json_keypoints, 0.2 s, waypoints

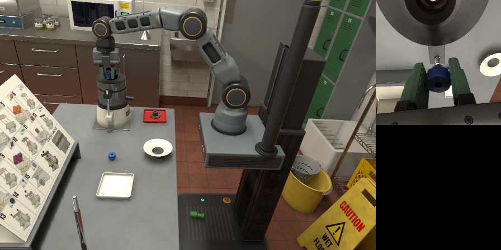R 584 -82 1091, -1 1 -100, -99 -14 1, 29. Base. Camera 356 991 1555, -10 -84 -54, -99 6 9
{"arm": {"points": [584.8, -83.8, 1210.7, 608.2, -78.7, 1090.6, 559.7, -85.7, 1090.9]}, "base": [0.0, 0.0, 0.000]}

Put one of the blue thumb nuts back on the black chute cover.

{"arm": {"points": [589.8, -173.7, 1240.7, 597.5, -167.4, 1120.7, 579.9, -177.8, 1120.8]}}
